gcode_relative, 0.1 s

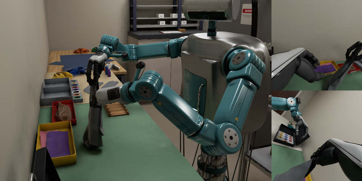R 574 -14 293, 26 33 -91, 56 71 42, 0, tips 14 43 125, 25 49 125, 4 48 126. L 562 160 270, 0 -82 -57, -100 1 0, 25, tips 15 -27 125, 21 -67 125, 4 -67 125. Base. Camera 701 1020 589, -27 -91 -31, -96 28 0

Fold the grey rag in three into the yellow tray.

T1 G91 G1 X-6.5 Y0.1 Z-2.1
T2 G91 G1 X0.0 Y-0.1 Z-3.5 A0.0 B0.0 C0.0 S24.5
